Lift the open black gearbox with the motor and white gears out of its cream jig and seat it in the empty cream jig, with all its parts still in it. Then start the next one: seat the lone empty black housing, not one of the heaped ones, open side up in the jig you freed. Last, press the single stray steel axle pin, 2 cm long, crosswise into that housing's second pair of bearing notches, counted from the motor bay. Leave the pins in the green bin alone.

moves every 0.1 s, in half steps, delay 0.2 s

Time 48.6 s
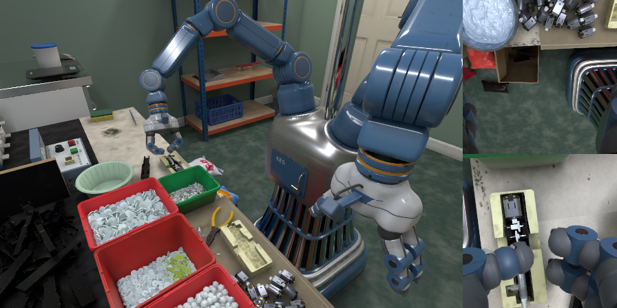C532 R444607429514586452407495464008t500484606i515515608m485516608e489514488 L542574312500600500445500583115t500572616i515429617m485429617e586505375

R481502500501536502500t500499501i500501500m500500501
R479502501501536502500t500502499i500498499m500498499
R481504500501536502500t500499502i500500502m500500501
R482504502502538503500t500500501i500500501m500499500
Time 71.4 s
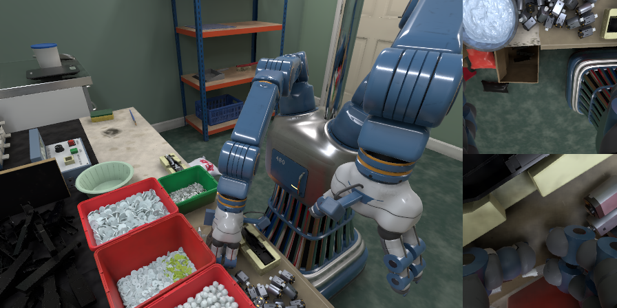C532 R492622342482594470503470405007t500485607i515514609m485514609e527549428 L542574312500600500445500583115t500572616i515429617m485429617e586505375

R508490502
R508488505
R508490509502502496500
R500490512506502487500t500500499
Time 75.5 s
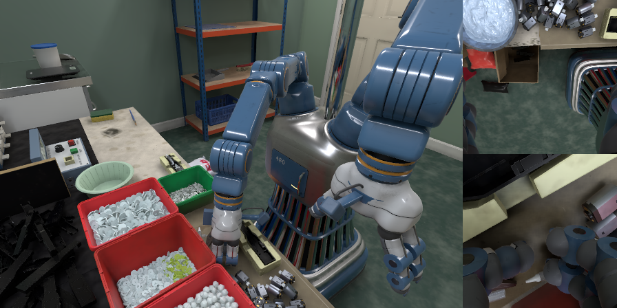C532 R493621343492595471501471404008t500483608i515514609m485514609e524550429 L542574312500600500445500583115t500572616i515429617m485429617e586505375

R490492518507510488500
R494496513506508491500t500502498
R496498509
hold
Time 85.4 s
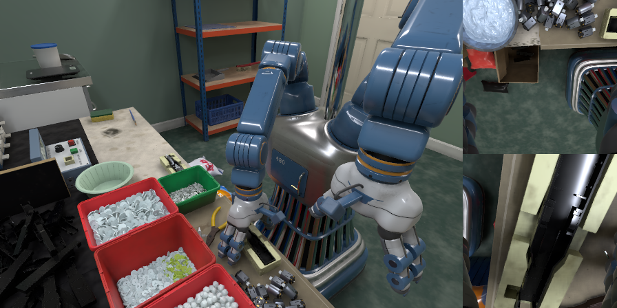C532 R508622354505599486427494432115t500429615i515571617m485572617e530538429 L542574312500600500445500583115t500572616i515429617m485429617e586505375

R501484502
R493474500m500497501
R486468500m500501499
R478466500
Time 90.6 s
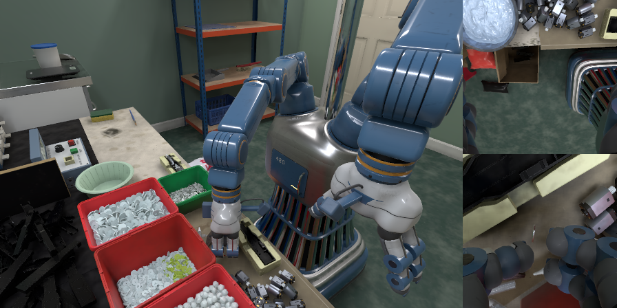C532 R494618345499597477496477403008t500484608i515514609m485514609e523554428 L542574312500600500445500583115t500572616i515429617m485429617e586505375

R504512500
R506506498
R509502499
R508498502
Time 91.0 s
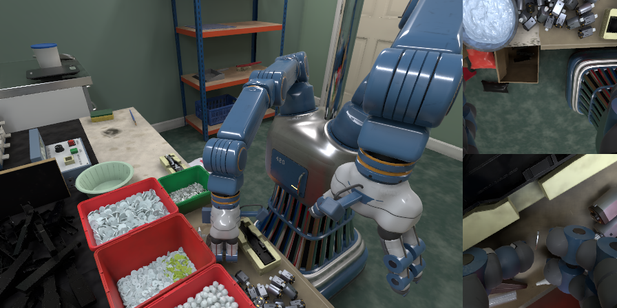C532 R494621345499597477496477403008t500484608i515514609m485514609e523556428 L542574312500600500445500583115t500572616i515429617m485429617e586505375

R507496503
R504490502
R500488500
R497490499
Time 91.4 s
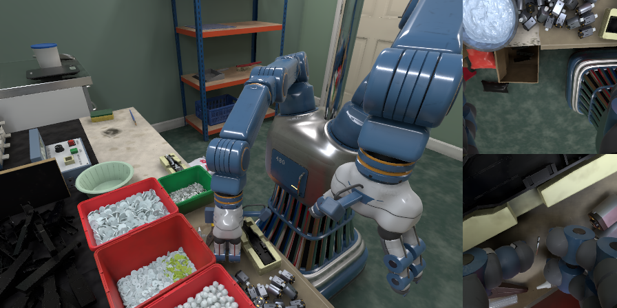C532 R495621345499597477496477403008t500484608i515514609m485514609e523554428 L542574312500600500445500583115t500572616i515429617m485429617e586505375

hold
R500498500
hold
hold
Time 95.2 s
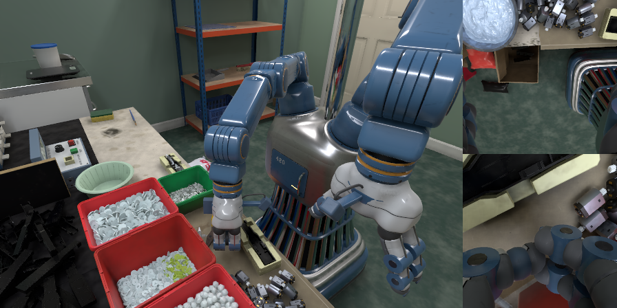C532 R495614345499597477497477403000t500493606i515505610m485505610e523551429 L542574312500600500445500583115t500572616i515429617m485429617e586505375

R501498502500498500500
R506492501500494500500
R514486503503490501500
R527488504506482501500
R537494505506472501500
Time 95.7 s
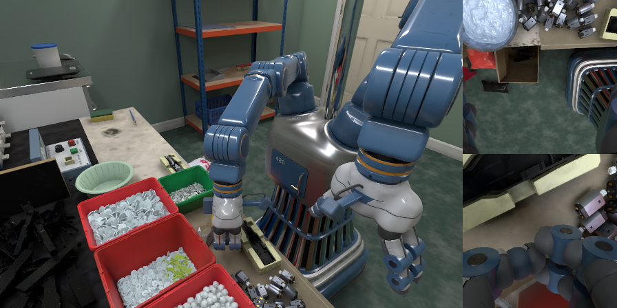C532 R495614345500597477499477403000t500493606i515505610m485505610e523550429 L542574312500600500445500583115t500572616i515429617m485429617e586505375

R542500506506468501500
R542500506506468501500
R542498506506468501500
R539498506506470501500
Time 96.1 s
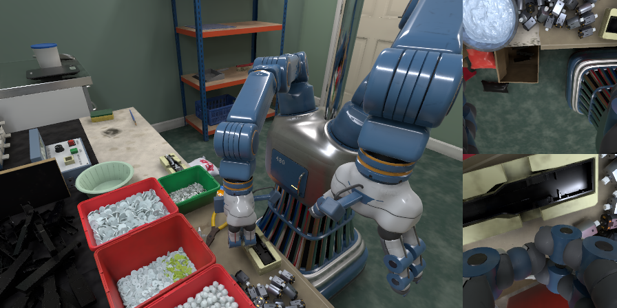C532 R502612346503598481518481403000t500493606i515505610m485505610e525547428 L542574312500600500445500583115t500572616i515429617m485429617e586505375

R532500506506476501500
R525500506503482501500
R514500503502490499500
hold
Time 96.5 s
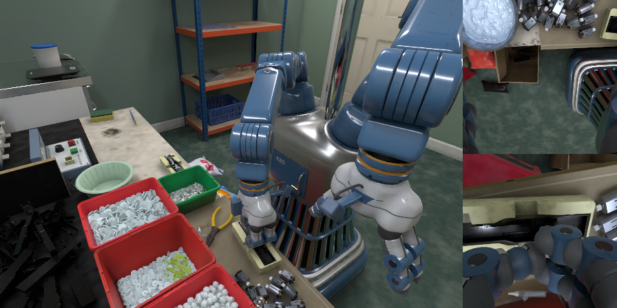C532 R510612347505599486538485409000t500493606i515505610m485505610e528545428 L542574312500600500445500583115t500572616i515429617m485429617e586505375

hold
hold
R498508501
R498516501
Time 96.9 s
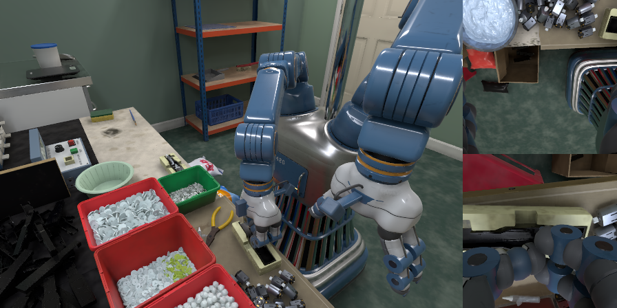C532 R512612347506599487542486411000t500493606i515505610m485505610e529545428 L542574312500600500445500583115t500572616i515429617m485429617e586505375

R498516501
R498512501
R501510502
R501508502
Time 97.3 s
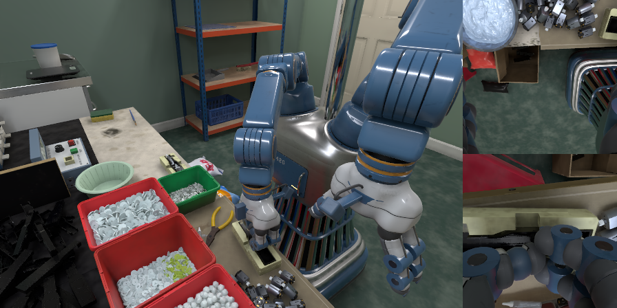C532 R512615347506599487542486410000t500493606i515505610m485505610e528546428 L542574312500600500445500583115t500572616i515429617m485429617e586505375

hold
R500500500
hold
hold
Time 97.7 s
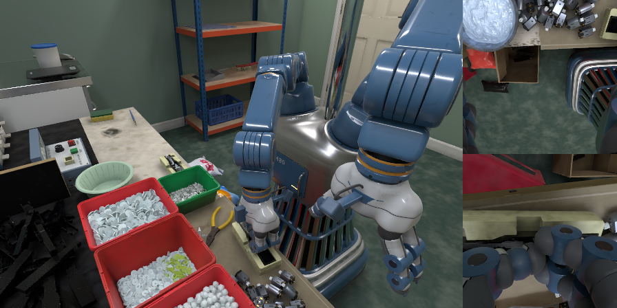C532 R512617348506599487542486410000t500493606i515505610m485505610e528546428 L542574312500600500445500583115t500572616i515429617m485429617e586505375

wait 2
Rt500499500i500501499m500501499
Rt500496501i500505500m500504499
Rt500494501i500508502m500507500
Ri500506500m500506500
Rt500495501
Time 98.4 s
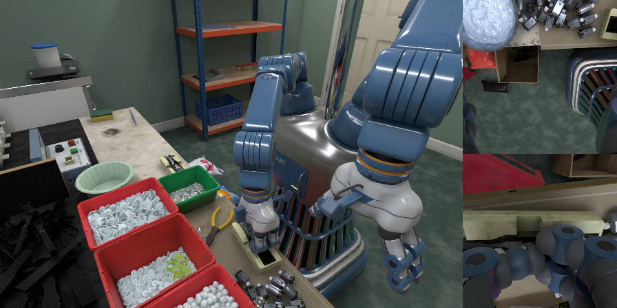C532 R512617348506599487542486410000t500491607i516507610m485507609e528547428 L542574312500600500445500583115t500572616i515429617m485429617e586505375

Rt500495502
hold
Rt500496502
hold
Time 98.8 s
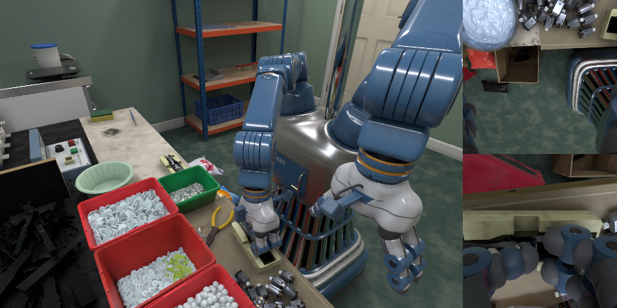C532 R512616348506599487542486410002t500487607i516512610m485512610e528546428 L542574312500600500445500583115t500572616i515429617m485429617e586505375

Rt500497502
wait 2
R500498500
R500492500t500498502
R500480500
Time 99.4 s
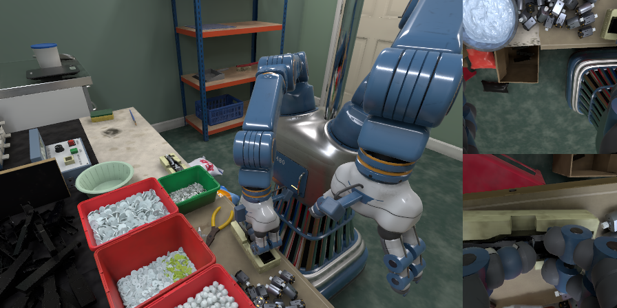C532 R512616348506599487542486410004t500485607i516512610m485512610e528546428 L542574312500600500445500583115t500572616i515429617m485429617e586505375

R500470500t500501500
R502470499t500502499
R502476499
R500486500
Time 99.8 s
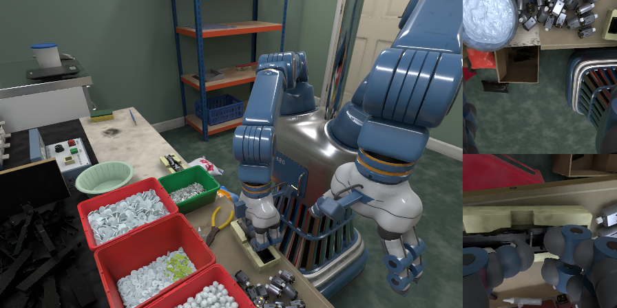C532 R511613348506599487542486410006t500484609i516512610m485512610e528545428 L542574312500600500445500583115t500572616i515429617m485429617e586505375

R499494503
hold
R500498500
hold
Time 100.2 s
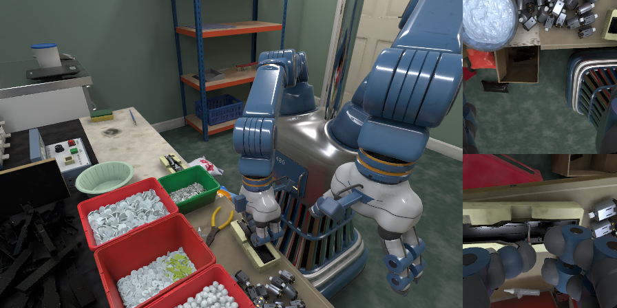C532 R512609348506599487542486410004t500486608i516512610m485512610e529543428 L542574312500600500445500583115t500572616i515429617m485429617e586505375

hold
R506510506504498502500
R512520511509496506500
R514526515510496505500
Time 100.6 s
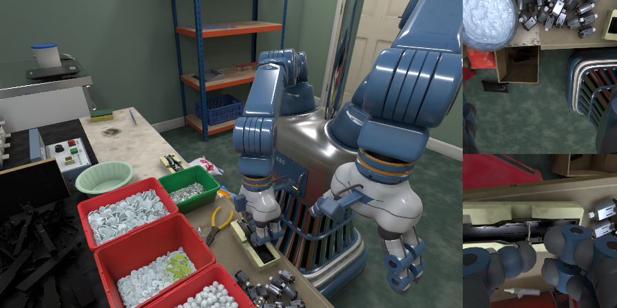C532 R512609347506599487542486410004t500486608i516512610m485512610e529543428 L542574312500600500445500583115t500572616i515429617m485429617e586505375

R511526514510496505500
R506522510
R502514503
R499508503
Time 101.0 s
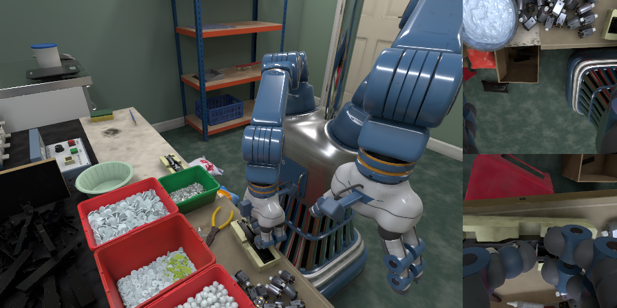C532 R514614350503600494545494411004t500486608i516512610m485512610e531545427 L542574312500600500445500583115t500572616i515429617m485429617e586505375

R499504503
hold
hold
R500502500504502502500
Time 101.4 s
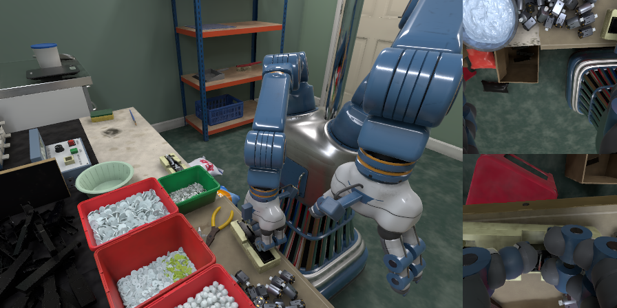C532 R514616351502600495546494411003t500487607i516512610m485512610e531545427 L542574312500600500445500583115t500572616i515429617m485429617e586505375

R500502500507502503500
R500502500507500503500t500499501
R501500502507500503500
hold
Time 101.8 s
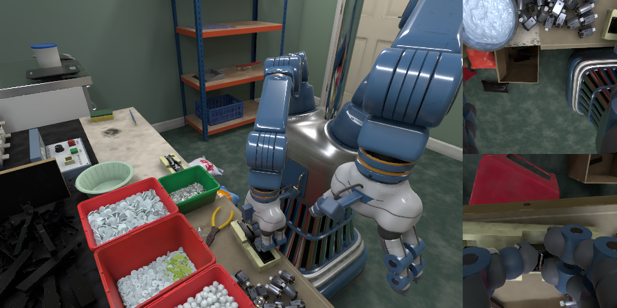C532 R514617351501600497545497411003t500487607i516512610m485512610e532548426 L542574312500600500445500583115t500572616i515429617m485429617e586505375

R499500503
hold
Rt500498502
hold
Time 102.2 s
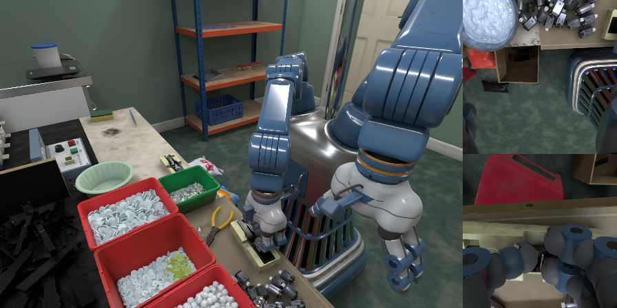C532 R514616351500600500545500411003t500487608i516512610m485512610e533551425 L542574312500600500445500583115t500572616i515429617m485429617e586505375

hold
R500502500t500498501
hold
hold
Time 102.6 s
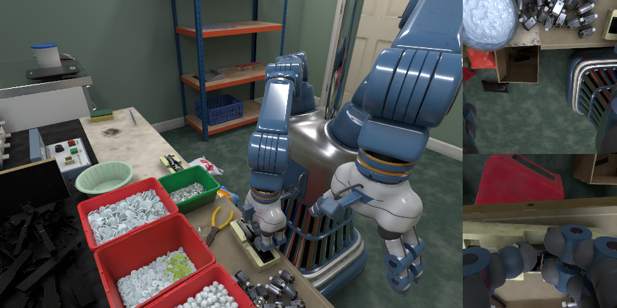C532 R514616351500600500545500411004t500486608i516512610m485512610e533551425 L542574312500600500445500583115t500572616i515429617m485429617e586505375

R499502503
hold
Rt500499501
hold
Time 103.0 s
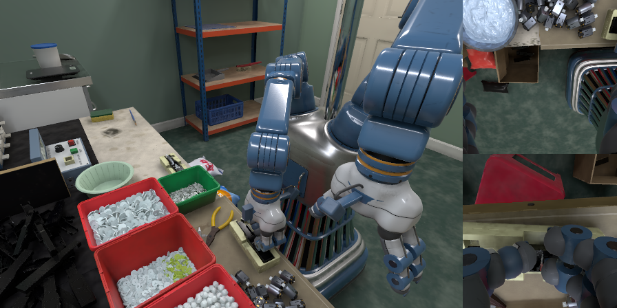C532 R514616351500600500545501411004t500486608i516512610m485512610e533551425 L542574312500600500445500583115t500572616i515429617m485429617e586505375

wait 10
Rt500500501
hold
hold
hold
hold
hold
R502498499t500498501
R502494499
R500494500
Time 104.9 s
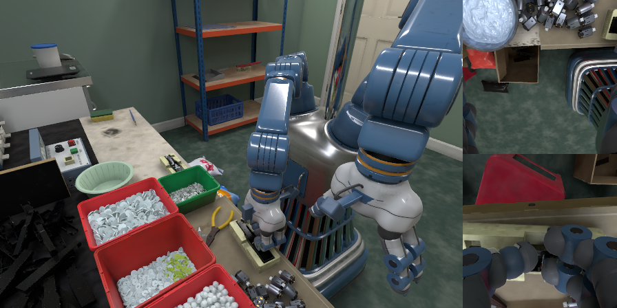C532 R514616351500600500545501411003t500487608i516512610m485512610e533550425 L542574312500600500445500583115t500572616i515429617m485429617e586505375

R500494500t500500499
hold
hold
Rt500498500i500503500m500503500
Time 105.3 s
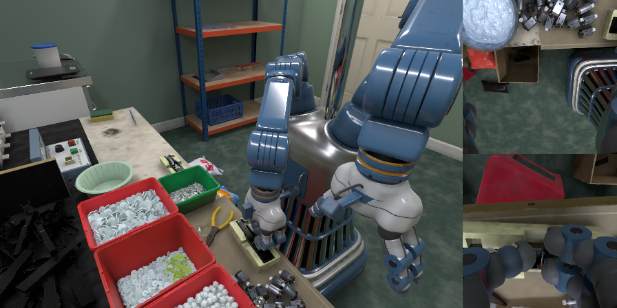C532 R514615351500600500545500411004t500485608i516512610m485512610e533550425 L542574312500600500445500583115t500572616i515429617m485429617e586505375

R499500503t500492500i500509499m500509499
Rt500490500i500510500m500510500
R498498501502500499500t500492500
hold
R499500503
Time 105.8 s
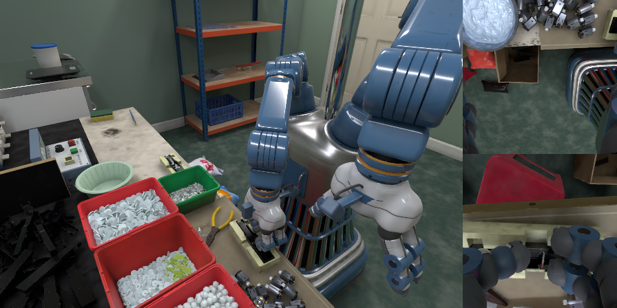C532 R514615352500600500545501411017t500479608i516519609m485519609e533549426 L542574312500600500445500583115t500572616i515429617m485429617e586505375

hold
R499500503501500502500
hold
R499500503502500499500
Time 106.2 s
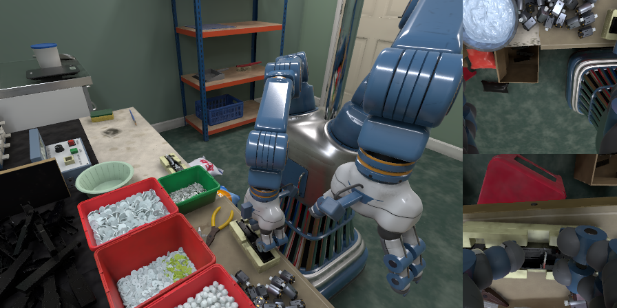C532 R514615352500600501545501411023t500476608i516522610m485522610e532550426 L542574312500600500445500583115t500572616i515429617m485429617e586505375

R499498503
hold
R499500503
R499502503503498501500
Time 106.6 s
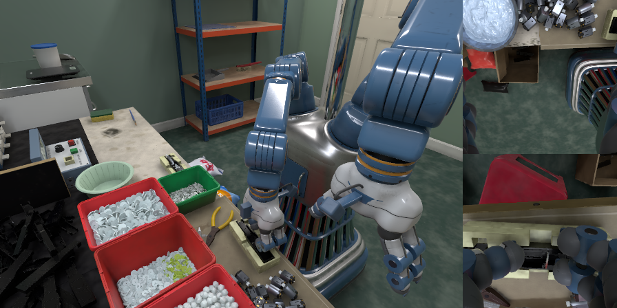C532 R513615352500600502545502411024t500476608i516522610m485522610e532551425 L542574312500600500445500583115t500572616i515429617m485429617e586505375

R499504503
R499506503500500500500
R498500504
hold
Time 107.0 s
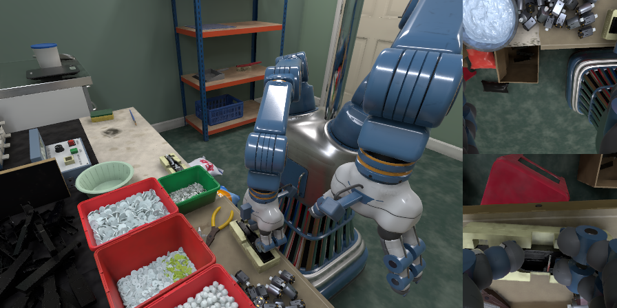C532 R513616353500600504546503411024t500476608i516522610m485522610e532553425 L542574312500600500445500583115t500572616i515429617m485429617e586505375

R499500503
hold
hold
hold
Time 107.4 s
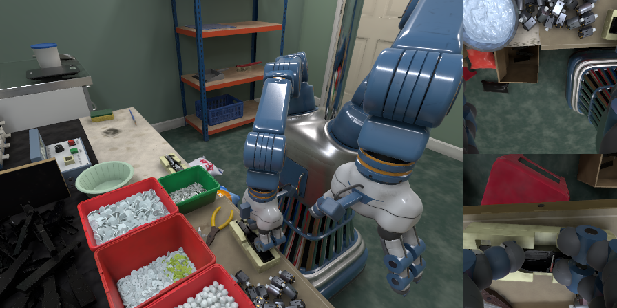C532 R513616353500600503545503411024t500476608i516522610m485522610e532550426 L542574312500600500445500583115t500572616i515429617m485429617e586505375

hold
hold
hold
R499500503
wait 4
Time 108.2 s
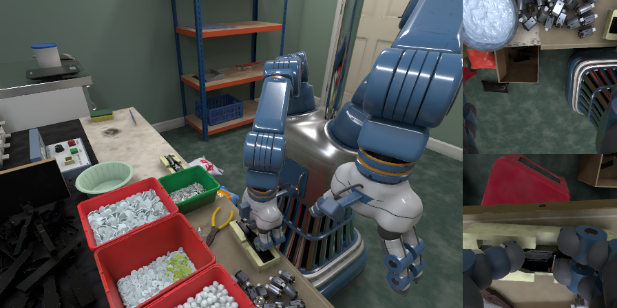C532 R513616354500600503545503411024t500476608i516522610m485522610e532549426 L542574312500600500445500583115t500572616i515429617m485429617e586505375

R499500503
hold
hold
hold
hold
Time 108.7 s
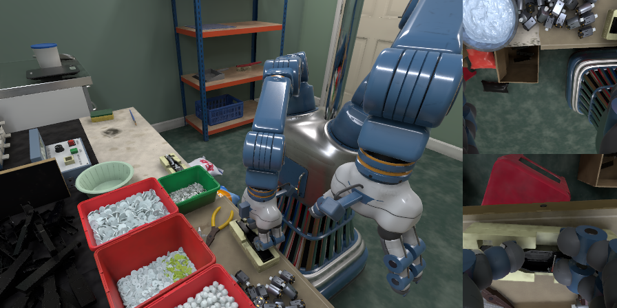C532 R512616354500600503545503411024t500476608i516522610m485523610e531549426 L542574312500600500445500583115t500572616i515429617m485429617e586505375

R499500503
Rt500499501
R500500500
hold
hold
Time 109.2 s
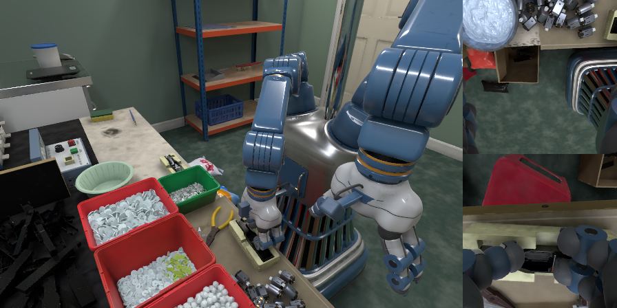C532 R512616354500600503545503411024t500476608i516522610m485523610e531548426 L542574312500600500445500583115t500572616i515429617m485429617e586505375

R502498499
R502496499
R500494500
R498492504
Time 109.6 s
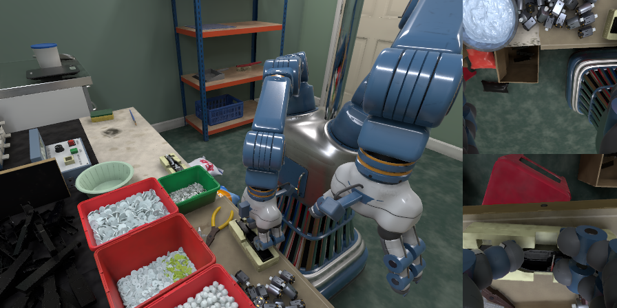C532 R512616354500600503545503411024t500476608i516522610m485523610e531548426 L542574312500600500445500583115t500572616i515429617m485429617e586505375

R497496507
R499498506
R499500503
R500502500
